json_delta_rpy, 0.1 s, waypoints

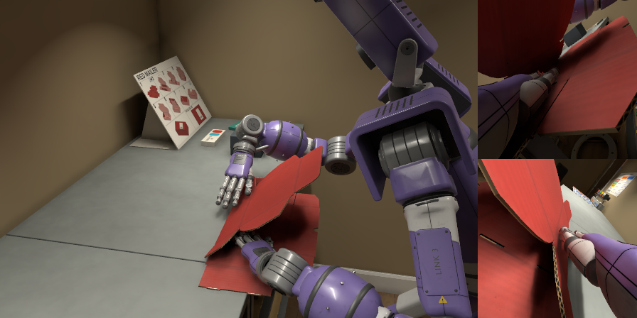R 507 -73 792, -2 19 -98, -7 98 19, 27, tips 50 107 71, 27 144 97, 4 153 102, -17 145 97. L 377 162 745, 29 -32 -90, -59 68 -43, 30, tips 55 -104 75, 27 -144 96, 4 -154 101, -18 -145 97. Base. Camera 96 992 1385, 34 -86 -37, -93 -36 0

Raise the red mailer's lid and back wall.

{"right": {"position": {"x": -5.7, "y": -0.9, "z": -10.6}, "rotation": {"roll": -0.6, "pitch": -0.2, "yaw": 0.4}, "grip": 0.33, "thumb": {"thumb_x": 13.1, "thumb_y": -6.2, "thumb_z": 2.4}, "index": {"index_x": -0.1, "index_y": -0.3, "index_z": -0.3}, "middle": {"middle_x": 0.2, "middle_y": 0.1, "middle_z": 0.0}, "ring": {"ring_x": 0.1, "ring_y": -0.1, "ring_z": 0.1}}, "left": {"position": {"x": -2.9, "y": 2.7, "z": -14.0}, "rotation": {"roll": 2.5, "pitch": 2.6, "yaw": 0.1}, "grip": 0.16, "thumb": {"thumb_x": 0.6, "thumb_y": 1.3, "thumb_z": 1.7}, "index": {"index_x": 0.3, "index_y": 8.0, "index_z": 8.3}, "middle": {"middle_x": -0.9, "middle_y": 11.0, "middle_z": 10.8}, "ring": {"ring_x": -0.7, "ring_y": 7.6, "ring_z": 7.9}}, "base": {"forward": -0.1, "left": 0.4, "turn_left": 0.0}}
